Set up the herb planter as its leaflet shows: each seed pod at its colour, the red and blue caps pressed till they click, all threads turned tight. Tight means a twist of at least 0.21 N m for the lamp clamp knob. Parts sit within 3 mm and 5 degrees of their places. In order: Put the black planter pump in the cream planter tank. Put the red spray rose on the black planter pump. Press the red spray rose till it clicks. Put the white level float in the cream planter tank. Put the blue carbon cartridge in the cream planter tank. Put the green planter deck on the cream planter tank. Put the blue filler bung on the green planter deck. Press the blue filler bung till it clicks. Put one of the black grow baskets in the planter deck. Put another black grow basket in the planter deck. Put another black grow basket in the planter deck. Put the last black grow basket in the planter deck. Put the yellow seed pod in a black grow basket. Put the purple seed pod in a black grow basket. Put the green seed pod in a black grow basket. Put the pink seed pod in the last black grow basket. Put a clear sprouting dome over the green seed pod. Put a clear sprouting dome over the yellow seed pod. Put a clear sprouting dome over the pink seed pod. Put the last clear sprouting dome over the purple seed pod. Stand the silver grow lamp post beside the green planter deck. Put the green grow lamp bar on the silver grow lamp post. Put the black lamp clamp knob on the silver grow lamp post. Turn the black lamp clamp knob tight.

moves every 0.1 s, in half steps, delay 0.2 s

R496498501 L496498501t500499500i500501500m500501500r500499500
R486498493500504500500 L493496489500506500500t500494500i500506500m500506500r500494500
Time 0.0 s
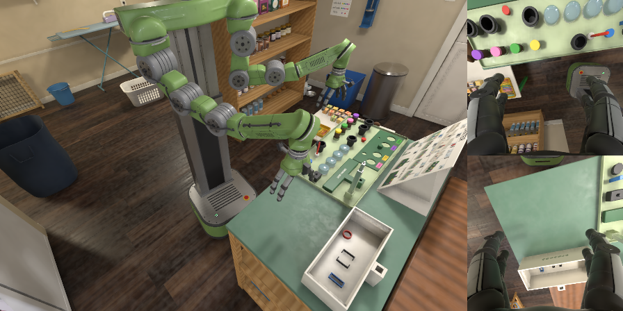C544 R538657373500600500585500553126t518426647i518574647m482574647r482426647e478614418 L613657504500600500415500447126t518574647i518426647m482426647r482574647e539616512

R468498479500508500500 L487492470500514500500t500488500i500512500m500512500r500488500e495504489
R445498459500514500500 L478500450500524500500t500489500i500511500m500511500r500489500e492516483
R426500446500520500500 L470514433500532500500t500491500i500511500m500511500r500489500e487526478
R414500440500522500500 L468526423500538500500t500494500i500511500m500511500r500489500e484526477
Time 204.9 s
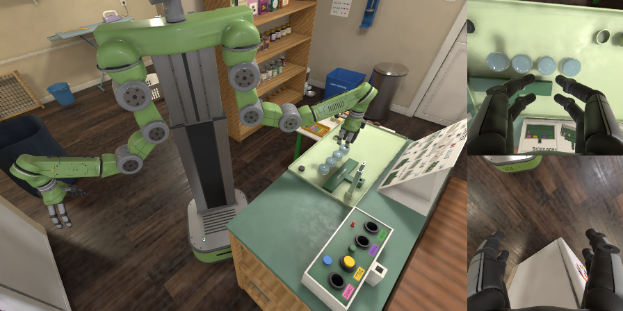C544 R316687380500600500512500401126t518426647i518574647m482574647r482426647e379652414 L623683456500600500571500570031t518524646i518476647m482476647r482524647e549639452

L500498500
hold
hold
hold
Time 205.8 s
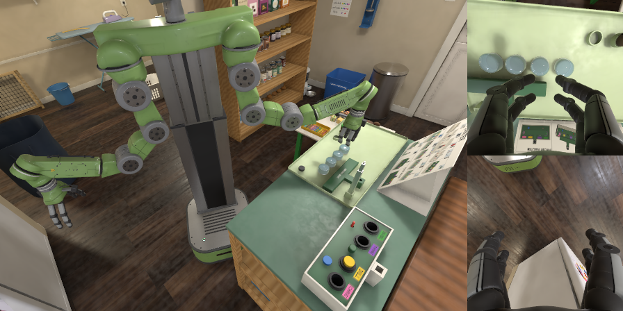C544 R316687380500600500512500401126t518426647i518574647m482574647r482426647e379652414 L623683457500600500571500570031t518524646i518476647m482476647r482524647e549640452

B498503500
B492513500
B485527500
B478538500
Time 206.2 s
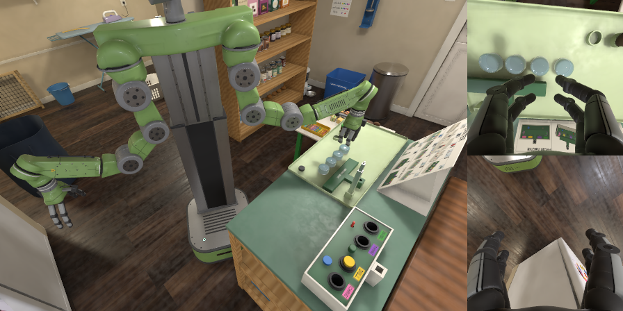C544 R317688381501600500512500401126t518426647i518574647m482574647r482426647e381652416 L624682458501600501571499570031t518524646i518476647m482476647r482524647e551640453

B473545500
B472548500
B474544500
B479535500
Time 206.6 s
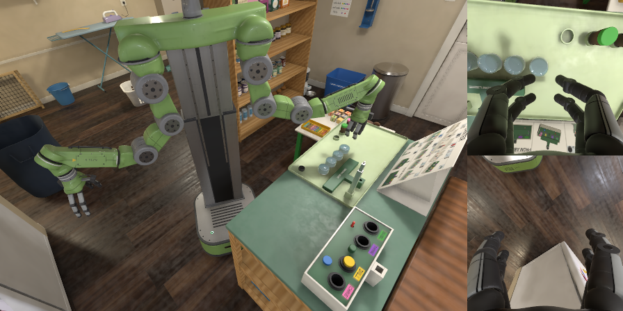C544 R337686399500600500512500401126t518426647i518574647m482574647r482426647e397652430 L644683476500600500571500570031t518524646i518476647m482476647r482524647e566640468

B486523500
B495510500
hold
hold
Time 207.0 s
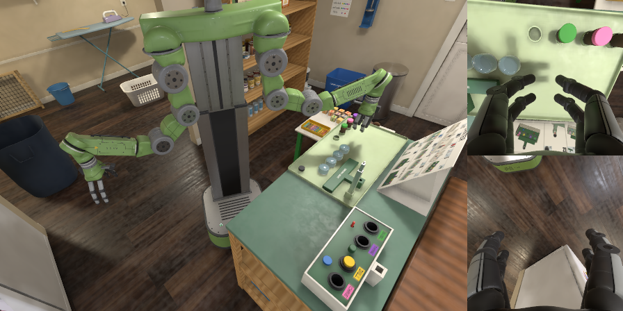C544 R344686406500600499512499401126t518426647i518574647m482574647r482426647e406652439 L651683483500600500571500570031t518524646i518476647m482476647r482524647e575640476

hold
hold
hold
hold
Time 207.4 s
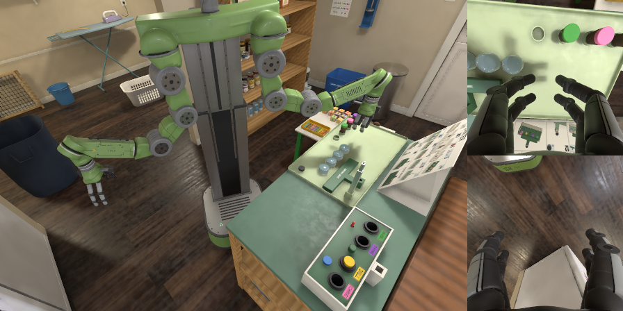C544 R342687404500600500512500401126t518426647i518574647m482574647r482426647e406652438 L649683481500600501571499570031t518524646i518476647m482476647r482524647e575640476

hold
hold
L499480506
L505466519
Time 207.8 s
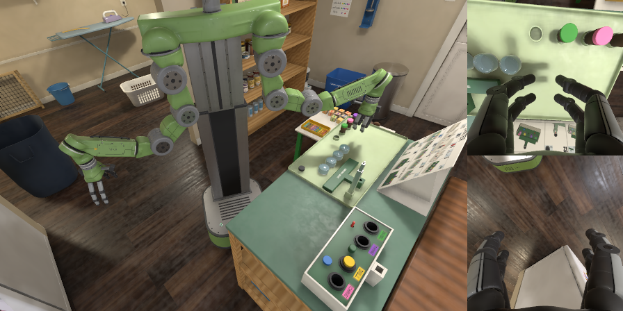C544 R343687405500600500512500401126t518426647i518574647m482574647r482426647e406652438 L650683481500600500571500570031t518524646i518476647m482476647r482524647e575640476

L514466544500502500500
L524476568
L530488583500502500500
L531498589500502500500
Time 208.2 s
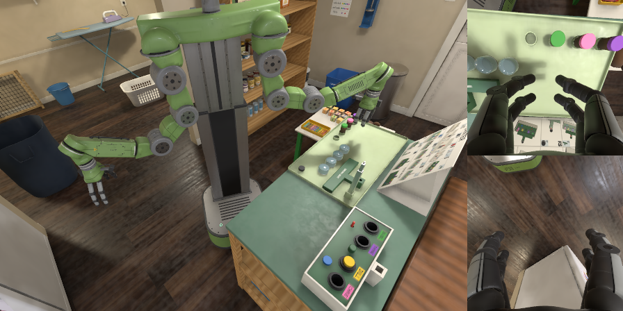C544 R343687405500600500512500401126t518426647i518574647m482574647r482426647e406652438 L653677490500600500572500570031t518524646i518476647m482476647r482524647e579634480

L530502592500502500500
L530506592500504498500
L530512592
L529518588501502498500
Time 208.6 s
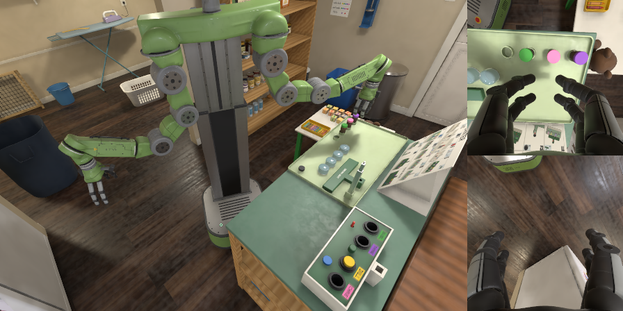C544 R343687405500600500512500401126t518426647i518574647m482574647r482426647e406652438 L660677510499600500573501568031t518524646i518476647m482476647r482524647e587629490

L525530572501502498500
L518542551
L509540529
L502532510
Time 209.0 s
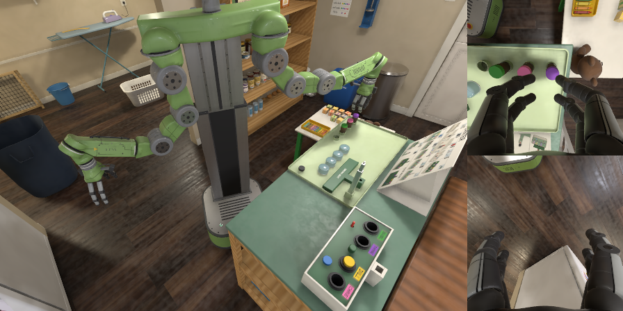C544 R343687405500600500512500401126t518426647i518574647m482574647r482426647e406652438 L665684525499600499574501567031t518524646i518477647m482477647r482524647e594624498

L500518500
hold
hold
hold
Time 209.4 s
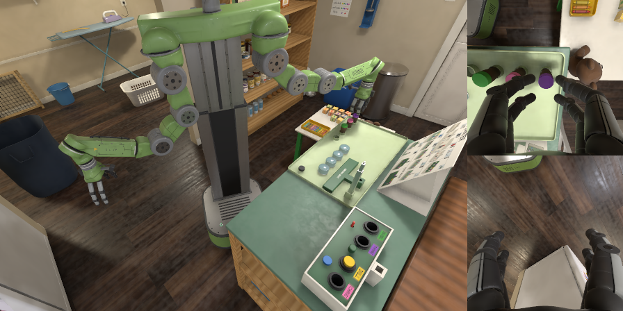C544 R343687405500600500512500401126t518426647i518574647m482574647r482426647e406652438 L666689527500600500574500567031t518524646i518477647m482477647r482524647e594625499

hold
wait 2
L500506500
L500516502
L500522502
